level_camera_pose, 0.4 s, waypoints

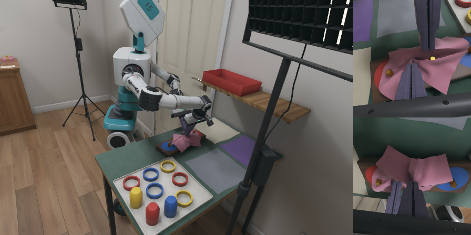R 109 636 983, -23 92 33, -82 0 -57, 2. L 120 675 1038, 35 77 -53, -83 0 -56, 2. Base. Camera 723, 4 48 88, 100 -8 0
R527659496477592533418500443002 L530669510535577447417500444002 B500500500

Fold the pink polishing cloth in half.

R528657496477591534418500443000 L530675511534580450417500444000
